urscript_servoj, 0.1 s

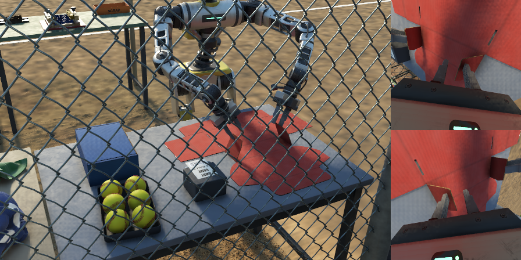R joints 65 18 -69 46 93 -67 12, 592 -84 92, 6 51 -86, -12 86 50, 36. L joints 80 34 -105 72 109 -41 38, 562 118 92, 21 -48 -86, -13 85 -51, 36. Torso joints 458. Base. Camera 1980 -743 926, -83 29 -47, 33 94 0
servoj([1.1353, 0.3139, -1.2043, 0.8049, 1.6146, -1.1742, 0.2047]) # right
rq_move(172) # right
servoj([1.3892, 0.5912, -1.8314, 1.2584, 1.8952, -0.7189, 0.6644]) # left
rq_move(171) # left
set_torso([0.458])
set_base([0.000, 0.000, 0.0000])

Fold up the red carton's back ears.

servoj([1.0835, 0.2402, -1.1658, 0.6867, 1.6488, -1.1277, 0.1053]) # right
rq_move(184) # right
servoj([1.2911, 0.5394, -1.7829, 1.1744, 1.9437, -0.6553, 0.5691]) # left
rq_move(183) # left
